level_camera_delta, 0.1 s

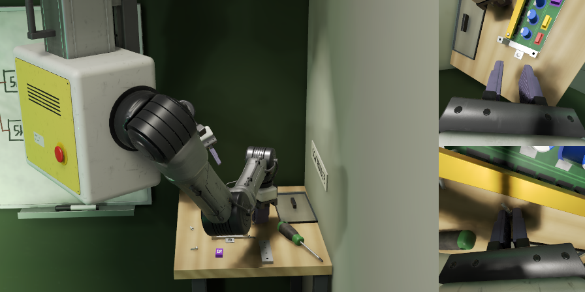R 98 867 1778, 0 100 0, -48 0 88, 8. L -36 756 1910, 50 79 -36, -86 45 -23, 27. Base. Camera 884, -1 34 94, 100 2 0

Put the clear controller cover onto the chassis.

R518501501500500500492 L500500500 B500500500
